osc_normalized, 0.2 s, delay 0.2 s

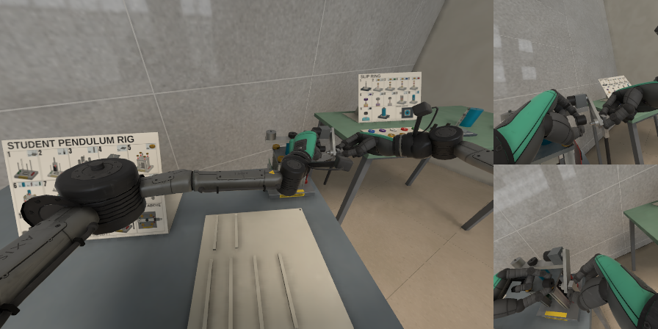R 684 -227 933, -4 85 -52, 100 4 0, 3, tips 15 34 124, 17 57 126, 6 45 63, -10 43 56, -22 42 51. L 674 -161 949, 60 -56 -57, -73 -8 -68, 5, tips 15 -33 125, 16 -62 125, 7 -44 66, -10 -42 59, -22 -41 53. Base. Head 6 21. Camera 203 9 1210, 82 10 -57, 10 -99 -3

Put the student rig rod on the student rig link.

[0.000, 0.000, 0.000, 0.000, 0.000, 0.000, 1.00, 0.000, 0.000, 0.000, 0.000, 0.000, 0.000, 0.000, 0.000, 0.000, 0.000, 0.000, 0.000, 0.000, 0.000, 0.000, 0.000, 0.000, 0.000, 0.000, 0.000, 0.000, 1.00, -0.005, 0.014, 0.003, -0.005, -0.008, 0.004, 0.000, 0.000, 0.000, 0.000, 0.000, 0.000, 0.000, 0.000, 0.000, 0.000, 0.000, 0.000, 0.000, 0.000]
